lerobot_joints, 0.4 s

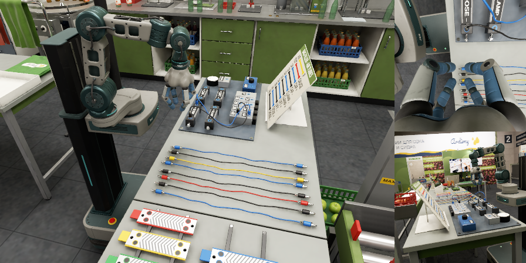R joints 99 -107 1 107 -5 76 64, 336 -110 1027, -6 1 -100, 62 -78 -5, 35, tips 0 -27 158, 27 0 158, 0 27 158, -27 0 157. Torso joints 566. Base. Camera 572 -1043 1584, -14 80 -59, 99 17 -1
{"j1.pos": 99.4, "j2.pos": -107.0, "j3.pos": 0.9, "j4.pos": 106.6, "j5.pos": -5.4, "j6.pos": 75.9, "j7.pos": 64.2, "grip.pos": 22, "thumb_x.pos": 0.0, "thumb_y.pos": -27.4, "thumb_z.pos": 157.8, "index_x.pos": 26.7, "index_y.pos": 0.0, "index_z.pos": 157.7, "middle_x.pos": 0.0, "middle_y.pos": 27.0, "middle_z.pos": 157.6, "ring_x.pos": -27.1, "ring_y.pos": 0.0, "ring_z.pos": 157.3, "t1.pos": 566.4, "forward.pos": 0.0, "left.pos": 0.0, "turn_left.pos": 0.0}

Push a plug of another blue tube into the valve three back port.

{"j1.pos": 97.9, "j2.pos": -105.4, "j3.pos": -4.7, "j4.pos": 112.2, "j5.pos": 0.0, "j6.pos": 73.7, "j7.pos": 27.6, "grip.pos": 22, "thumb_x.pos": 0.0, "thumb_y.pos": -27.7, "thumb_z.pos": 157.8, "index_x.pos": 27.1, "index_y.pos": 0.0, "index_z.pos": 157.8, "middle_x.pos": 0.0, "middle_y.pos": 26.8, "middle_z.pos": 157.8, "ring_x.pos": -27.7, "ring_y.pos": 0.0, "ring_z.pos": 157.2, "t1.pos": 566.4, "forward.pos": 0.1, "left.pos": 0.0, "turn_left.pos": 0.0}
